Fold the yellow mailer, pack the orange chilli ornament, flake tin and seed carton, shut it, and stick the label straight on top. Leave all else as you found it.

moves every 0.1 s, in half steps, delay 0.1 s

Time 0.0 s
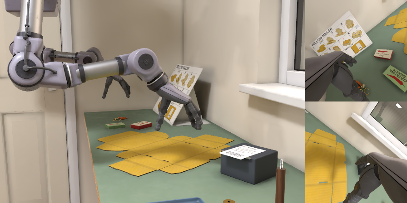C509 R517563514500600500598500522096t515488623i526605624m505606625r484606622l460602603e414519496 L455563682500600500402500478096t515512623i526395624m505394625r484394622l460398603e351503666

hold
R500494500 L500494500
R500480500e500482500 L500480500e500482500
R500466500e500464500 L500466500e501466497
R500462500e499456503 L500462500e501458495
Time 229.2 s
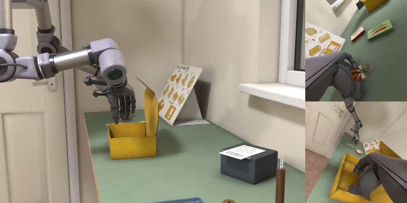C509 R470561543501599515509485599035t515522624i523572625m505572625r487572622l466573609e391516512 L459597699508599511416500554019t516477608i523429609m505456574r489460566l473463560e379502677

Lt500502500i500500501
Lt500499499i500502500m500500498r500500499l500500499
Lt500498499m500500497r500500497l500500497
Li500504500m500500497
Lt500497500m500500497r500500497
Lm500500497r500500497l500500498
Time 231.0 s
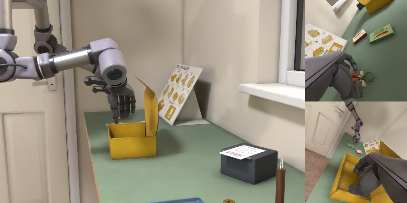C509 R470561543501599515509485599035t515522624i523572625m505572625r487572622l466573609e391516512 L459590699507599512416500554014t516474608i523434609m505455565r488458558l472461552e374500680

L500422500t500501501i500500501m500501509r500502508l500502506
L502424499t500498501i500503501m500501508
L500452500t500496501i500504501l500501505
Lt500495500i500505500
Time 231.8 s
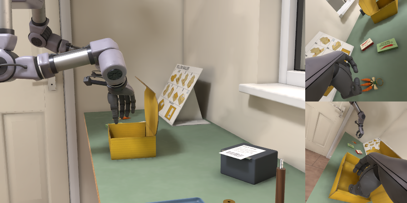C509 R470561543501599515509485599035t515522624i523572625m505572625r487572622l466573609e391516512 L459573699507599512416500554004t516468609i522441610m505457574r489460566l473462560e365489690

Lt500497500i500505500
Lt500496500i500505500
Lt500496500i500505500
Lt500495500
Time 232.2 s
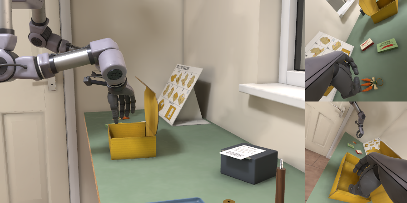C509 R470561543501599515509485599035t515522624i523572625m505572625r487572622l466573609e391516512 L459573699507599512416500554000t516465609i521447610m505457574r489460566l473462560e365489690

L503492475502508499500t500495500
L507480435502520499500t500495499
L509472403501528497500t500498499i500501499
L510470396502532496500t500497498i500503498m500500499r500500499l500500499
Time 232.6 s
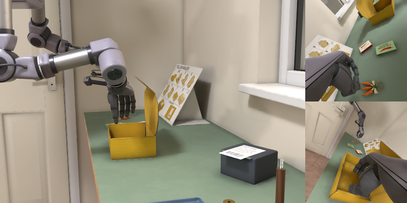C509 R470561543501599515509485599035t515522624i523572625m505572625r487572622l466573609e391516512 L459571693508599512419500559000t516461609i521450610m505457574r489460566l473462560e364490689

L510470396502532496500m500500497r500500497l500500497
L512470397501530497500i500503498
L513470398501530497500m500500497r500500497
L512468399501532497500t501498499m500500497r500500497l500499498
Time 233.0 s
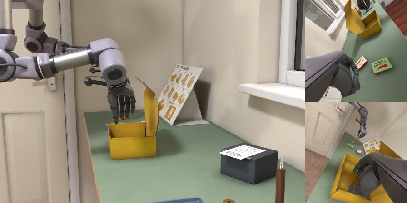C509 R470561543501599515509485599035t515522624i523572625m505572625r487572622l466573609e391516513 L461564672513598511434500575000t515460608i521450610m505457572r489460564l473462557e363497679

L510470401501532497500r500499498
L512470399501532497500
L512470397501530497500m500500499r500499499l500500499
L512468397501530497500
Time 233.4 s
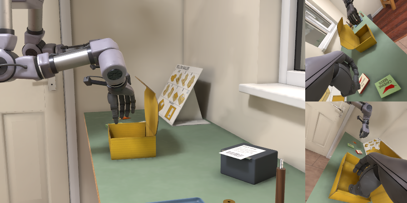C509 R470561543501599515509485599035t515522624i523572625m505572625r487572622l466573609e391516513 L464558651518598509453501588000t515460608i521450610m505457569r489459561l473461555e366507663

L508476425501522497500
L505488462502512499500t500498499
hold
Lt500499499
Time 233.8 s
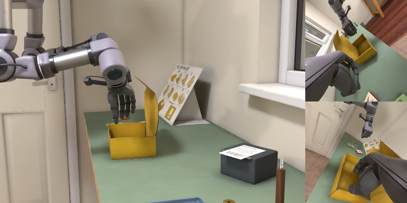C509 R470561543501599515509485599035t515522624i523572625m505572625r487572622l466573609e391516512 L466553635521597507467501594000t515460608i521450610m505457568r488459560l473462555e372514644

L500502500498500501500i500502499
L500500500
B500499500
B499492500
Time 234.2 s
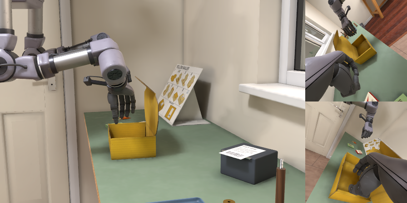C509 R470561543501599515509485599035t515522624i523572625m505572625r487572622l466573609e391516512 L466553635521598507467501595000t515461608i521450610m505457568r488459560l473462555e372514644

B497480500
L500502496 B494466500
B492453500
Lt501498499 B491443500
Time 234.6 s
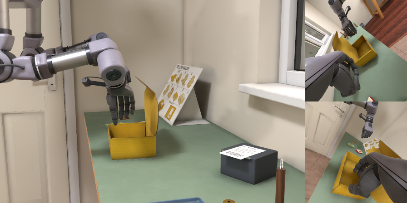C509 R469561536501599515509485599035t515522624i523572625m505572625r487572622l466573609e390516505 L465553629521598507467501595000t515461608i521450610m505457568r488459560l473462555e371514637

B491438500
B491436500
B490438501
B491441501
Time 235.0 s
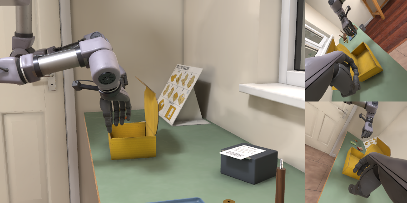C509 R468561511501599515509485599035t515522624i523572625m505572625r487572622l466573609e389516480 L463553603521598506467501595000t515461608i521450610m505457568r488459560l473462555e370514612

B492450500
B494461500
B496473500
B498488500
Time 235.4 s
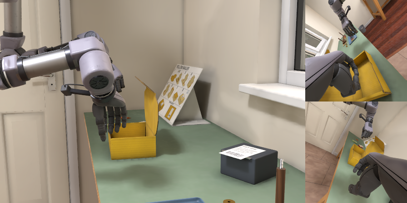C509 R466561488501599515509485599035t515522624i523572625m505572625r487572622l466573609e387516458 L462553581521598506467501594000t515461608i521450610m505457568r488459560l473462555e368514590

hold
hold
hold
hold
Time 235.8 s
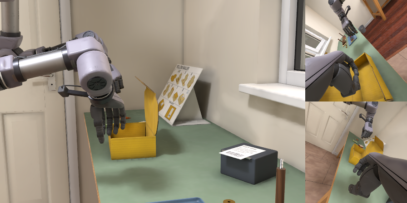C509 R466561486501599515509485599035t515522624i523572625m505572625r487572622l466573609e387516455 L461553579521598507467501594000t515461608i521450610m505457568r488459560l473462555e368514587

hold
L521524473500506500500
L544548445502514499500
L558560425501518497500
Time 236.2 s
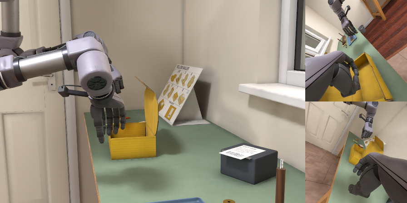C509 R466561486501599515509485599035t515522624i523572625m505572625r487572622l466573609e387516455 L462555578521598507469500595000t515461608i521450610m505457568r488459560l473462555e369515585

L556560426501518497500
L552558431502516499500
L551556434502514496500
L534534459501510497500
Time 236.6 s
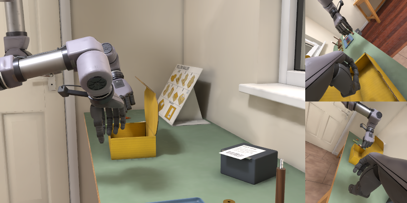C509 R466561486501599515509485599035t515522624i523572625m505572625r487572622l466573609e387516456 L474568562523597504481500598000t515461608i521450610m505457568r488459560l473462555e384516566

L511512487
hold
hold
hold
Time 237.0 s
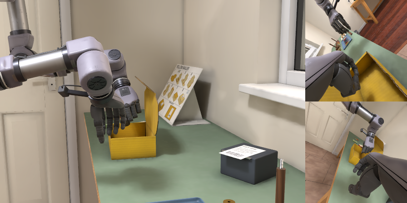C509 R466561486501599515509485599035t515522624i523572625m505572625r487572622l466573609e387516455 L478572557524597503485500599000t515461608i521450610m505457568r488459560l473462555e389515562

hold
L499500503
L500500504
hold
hold
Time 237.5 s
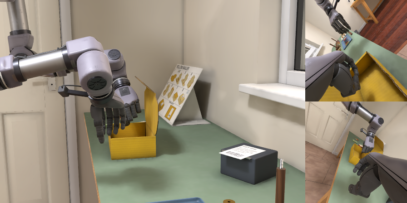C509 R466561486501599515509485599035t515522624i523572625m505572625r487572622l466573609e387516455 L478572557524597503485500599000t515461608i521450610m505457568r488459560l473462555e389515563

hold
L487496533501492502500t500500499i500499499
L474492569501484502500t500508502i501489501m500500502r500501502l500500502
L466490591499480503500t500518501i502479501m500500505r500501505l500501504
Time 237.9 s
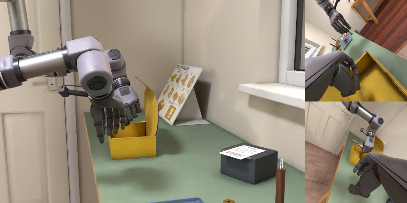C509 R466561485501599515509485599035t515522624i523572625m505572625r487572622l466573609e387516455 L478572559524597504483500599000t515461608i521450609m505457568r488459560l473462555e388515564

L467490585498480501500t500521501i502475501m500500506r500501505l500501504
L469490584498480501500t500515500
L470492579498482501500t500508500i501492499
L482494551498488501500t500503499l500500501
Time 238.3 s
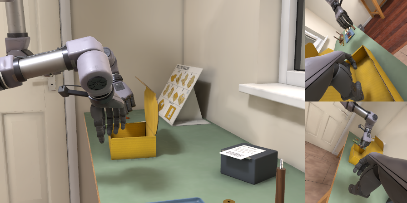C509 R466561486501599515509485599035t515522624i523572625m505572625r487572622l466573609e387516455 L471570577521597507469500595024t515481609i523426610m505457574r489460565l473463559e378516582

L493498519
hold
hold
hold
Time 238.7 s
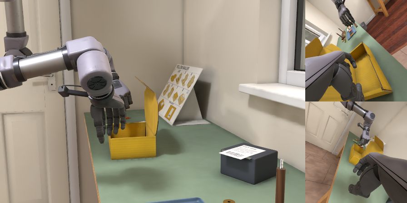C509 R466561486501599515509485599035t515522624i523572625m505572625r487572622l466573609e387516455 L468569584521598507464501593028t515483608i524424610m505457574r489460566l473463560e374514589

L502500499
hold
L502500499
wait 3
B500504500
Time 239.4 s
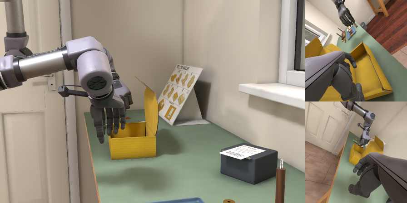C509 R466561486501599515509485599035t515522624i523572625m505572625r487572622l466573609e387516455 L469569584521598507464501593028t515483608i524424610m505457574r489460566l473463560e375514589

B501514500
L501500502 B503528500
B504542500
B505554500
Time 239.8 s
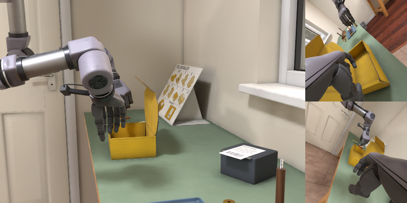C509 R466561493501599515509485599035t515522624i523572625m505572625r487572622l466573609e387516461 L469569591521598507464501593028t515483608i524424610m505457574r489460566l473463560e375514594

B505561499
B505562499
B505560499
B505555500
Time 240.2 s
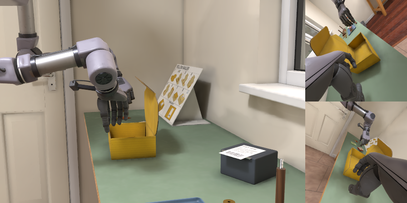C509 R466561518501599515509485599035t515522624i523572625m505572625r487572622l466573609e387516484 L469569616521598507464501593028t515483608i524424610m505457574r489460566l473463560e375514618

B504546500
B502532500
B501517500
hold
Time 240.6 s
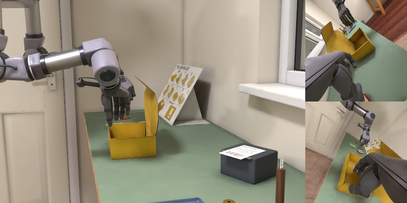C509 R466561536501599515509485599035t515522624i523572625m505572625r487572622l466573609e387516504 L469569634521598507464501593028t515483608i524424610m505457574r489460566l473463560e375514638

hold
hold
L498500501
hold
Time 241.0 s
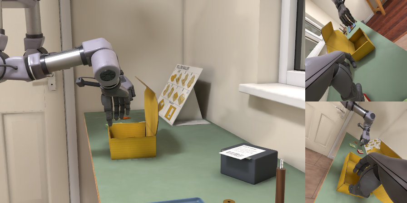C509 R466561535501599515509485599035t515522624i523572625m505572625r487572622l466573609e387516505 L469569633521598507464501593028t515483608i524424610m505457574r489460566l473463560e375514639

hold
L500502507500498500500
L495510545498488501500
L489518586499478503500
L487524613499472503500
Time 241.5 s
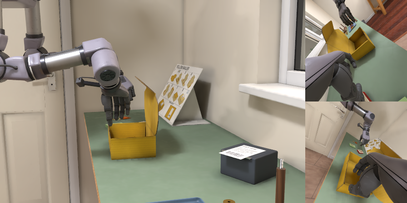C509 R466561535501599515509485599035t515522624i523572625m505572625r487572622l466573609e387516505 L469570636520598507461501592028t515483608i524424610m505457574r489460566l473463560e374514642

L488524612497470502500
L487524610498470504500
L486524612499470503500
L487524613499470503500
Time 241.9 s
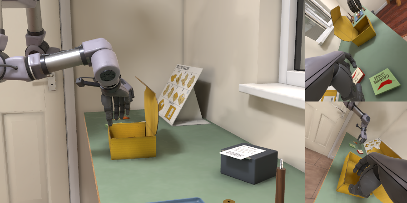C509 R466561535501599515509485599035t515522624i523572625m505572625r487572622l466573609e387516505 L466575659516598509443501582028t515483608i524424610m505457574r489460566l473463560e371507660

L487524610499472503500
L488524612499470503500
L487524613499470503500
L486524609499470503500
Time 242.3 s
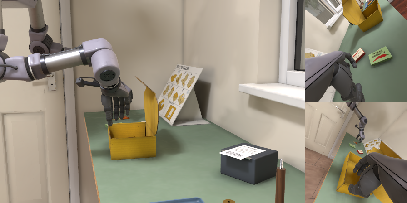C509 R466561535501599515509485599035t515522624i523572625m505572625r487572622l466573609e387516505 L463580683511599511427501568028t515483608i524424610m505457574r489460566l473463560e372500673

L487524606499472503500
L492514568498482501500
hold
hold
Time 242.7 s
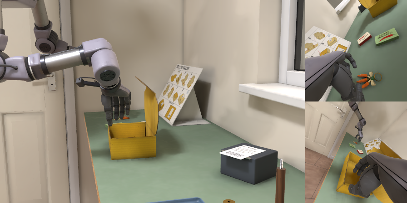C509 R466561536501599515509485599035t515522624i523572625m505572625r487572622l466573609e387516505 L461584703508599511416500554028t515483608i524424610m505457574r489460566l473463560e377496678

hold
hold
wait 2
L499502498
hold
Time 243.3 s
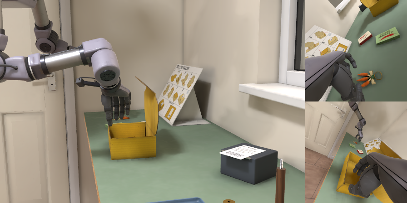C509 R466561535501599515509485599035t515522624i523572625m505572625r487572622l466573609e387516505 L461584703508599512416500554028t515483608i524424610m505457574r489460566l473463560e377496678

hold
hold
L499508498500512500500
L498516497500526500500
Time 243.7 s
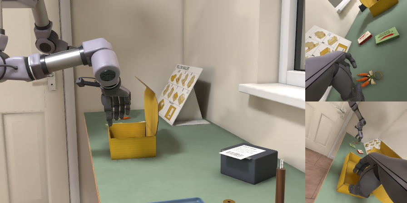C509 R466561535501599515509485599035t515522624i523572625m505572625r487572622l466573609e387516505 L460585703508599512416500554028t515483608i524424610m505457574r489460566l473463560e377496678

L498520497500532500500
L498518497500532500500
L498520497501530502500
L499520498500528500500
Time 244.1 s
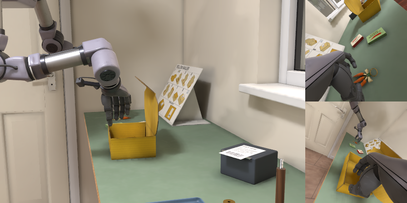C509 R466561535501599515509485599035t515522624i523572625m505572625r487572622l466573609e387516505 L460589702510599510430500571028t515483608i524424610m505457574r489460566l473463560e384497678

L499524498500522500500
L499528498500514500500
L500532500
L502532499
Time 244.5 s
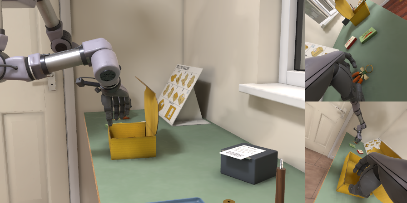C509 R466561535501599515509485599035t515522624i523572625m505572625r487572622l466573609e387516505 L460594701512599508440500580028t515483608i524424610m505457574r489460566l473463560e394498675

L502520499
L500508500
L498504501501500502500
Lt500497500i500501501
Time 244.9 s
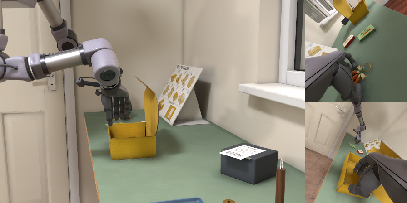C509 R466561536501599515509485599035t515522624i523572625m505572625r487572622l466573609e387516505 L460597701512599508440501580028t515483608i524424608m505457574r489460566l473463560e401497674

Lt500494500i499504501
hold
Lt500495500
Li499504501
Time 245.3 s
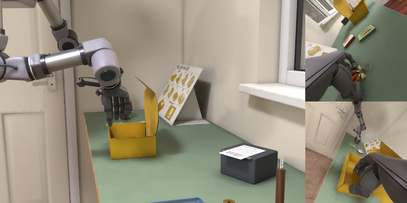C509 R466561535501599515509485599035t515522624i523572625m505572625r487572622l466573609e387516505 L461597701512599508441501580021t515478608i523427608m505457574r489460566l473463560e402497674

hold
Lt500499500i500504501
Lt500502500i500500501
Lt501499499i500502500m500500497r500500498l500500498
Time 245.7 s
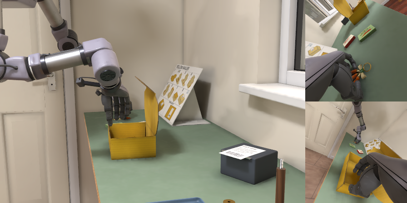C509 R466561535501599515509485599035t515522624i523572625m505572625r487572622l466573609e387516505 L461597701512599508440501580018t515477608i523430609m505457574r489460566l473463560e402497674

Lr500500497
Lt501497500i500504500m500500497l500500497
L496504500t500497500m500500497r500500497
Lm500500497r500500497l500500498
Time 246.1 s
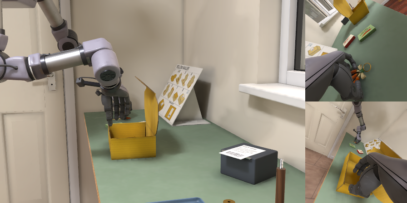C509 R466561535501599515509485599035t515522624i523572625m505572625r487572622l466573609e387516505 L461597701511599508440500580018t516477608i523431608m505457571r489460563l473463557e402497674

Lt500496500m500500497l500500498
Li500503500m500500497r500500497l500500498
Lm500500497r500499498l500500498
Lt500497499m500500497r500499498l500499498
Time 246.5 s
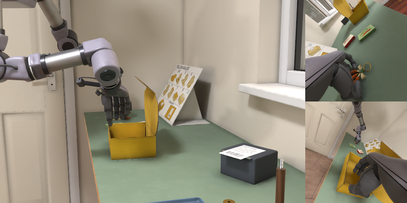C509 R466561536501599515509485599035t515522624i523572625m505572625r487572622l466573609e387516505 L460597701511599508440500580017t516476608i523431608m505456567r489460559l473463555e401497674

hold
L496502500i500504500m500499498r500499499
L497492502
L497478502l500499499
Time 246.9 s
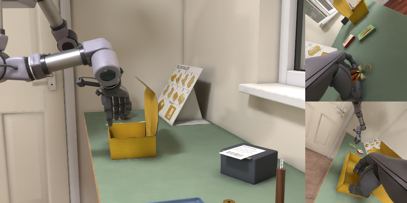C509 R466561535501599515509485599035t515522624i523572625m505572625r487572622l466573609e387516505 L460597701511599508440500580017t515476608i523432609m505456565r488458558l473462553e401497674

L498462501t501497500
L500452500i500501500m500500502r500500501l500499500
L500440500t500499500i500501500r500500502l500500501
L500428500t500499500m500501503r500501502
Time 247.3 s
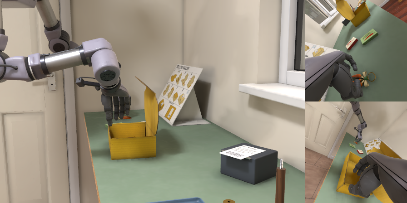C509 R466561535501599515509485599035t515522624i523572625m505572625r487572622l466573609e387516505 L460589702511599509440500580013t516473608i523434609m505456565r488458558l472461553e391497676

L500422500t500499501i500502501m500501509r500502508l501502507
L499424498t500496501i500504501
L499452498
L500482500t500496500i500505500
